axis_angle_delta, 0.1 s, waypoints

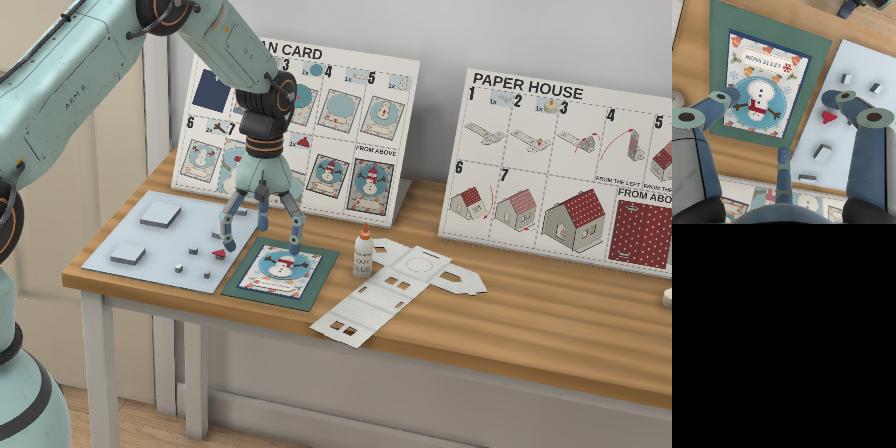R 533 -12 58, -10 -6 -99, -11 99 -5, 99, tips 0 -62 147, 48 28 147, -48 28 147. Base. Camera -719 -980 1014, 72 47 -50, 57 -82 5

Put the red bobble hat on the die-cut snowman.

position: -0.3 1.1 0.0; rotation: 0.21 -0.23 0.95 3.6; gripper: 6.9; thumb: 0.0 1.3 0.0; index: -1.6 -0.9 0.0; middle: 1.5 -0.9 0.0
base: 0.0 0.0 0.0
